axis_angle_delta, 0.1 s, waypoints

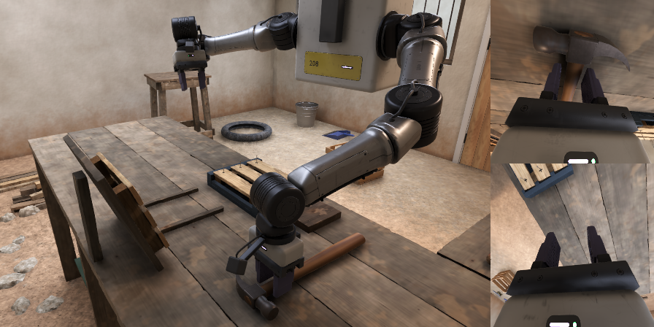R 420 -278 276, 12 32 -94, 94 -34 0, 48. L 668 305 28, 0 0 -100, -11 -99 0, 36. Base. Camera 1063 655 493, -62 -67 -40, -73 68 -1

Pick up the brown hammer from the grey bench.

right position: -0.1 0.0 0.0; rotation: -0.23 0.34 0.91 0.2
left position: 0.0 -0.1 -1.6; rotation: 0.70 -0.71 -0.03 0.4
base: 0.0 0.0 0.0
